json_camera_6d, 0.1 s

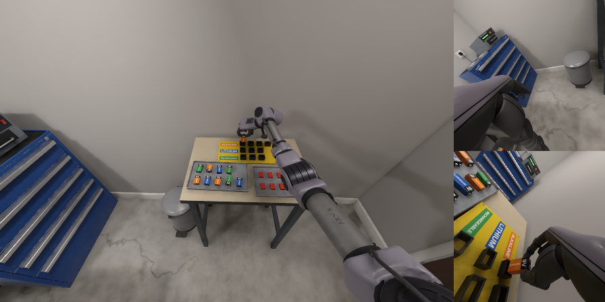R 97 -92 901, -3 39 92, -96 -27 9, 9, tips 14 30 124, 22 64 125, 5 44 63, -12 42 56, -28 39 51. L -394 534 403, 0 71 70, 66 53 -53, 96, tips 15 12 123, 26 -105 124, 5 -106 125, -16 -106 122, -40 -102 103. Base. Head -41 45. Camera 655, 0 -71 -70
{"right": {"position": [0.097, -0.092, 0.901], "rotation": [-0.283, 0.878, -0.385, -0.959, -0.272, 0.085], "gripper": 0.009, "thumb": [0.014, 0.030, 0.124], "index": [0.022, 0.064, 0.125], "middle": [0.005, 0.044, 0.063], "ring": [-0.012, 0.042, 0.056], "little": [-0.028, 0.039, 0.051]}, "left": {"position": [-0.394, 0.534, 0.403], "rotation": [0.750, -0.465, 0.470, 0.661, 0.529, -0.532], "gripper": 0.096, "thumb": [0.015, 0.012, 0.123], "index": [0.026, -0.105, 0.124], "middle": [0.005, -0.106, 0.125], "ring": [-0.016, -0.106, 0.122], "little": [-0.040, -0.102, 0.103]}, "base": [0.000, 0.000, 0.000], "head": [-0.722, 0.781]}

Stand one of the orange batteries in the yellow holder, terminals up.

{"right": {"position": [0.097, -0.091, 0.902], "rotation": [-0.283, 0.881, -0.380, -0.959, -0.269, 0.089], "gripper": 0.000, "thumb": [0.018, 0.052, 0.117], "index": [0.020, 0.043, 0.117], "middle": [0.005, 0.045, 0.063], "ring": [-0.012, 0.042, 0.056], "little": [-0.027, 0.040, 0.051]}, "left": {"position": [-0.394, 0.535, 0.403], "rotation": [0.750, -0.466, 0.469, 0.661, 0.528, -0.533], "gripper": 0.096, "thumb": [0.015, 0.012, 0.123], "index": [0.026, -0.105, 0.124], "middle": [0.005, -0.106, 0.125], "ring": [-0.016, -0.106, 0.122], "little": [-0.040, -0.102, 0.103]}, "base": [0.000, 0.000, 0.000], "head": [-0.721, 0.781]}
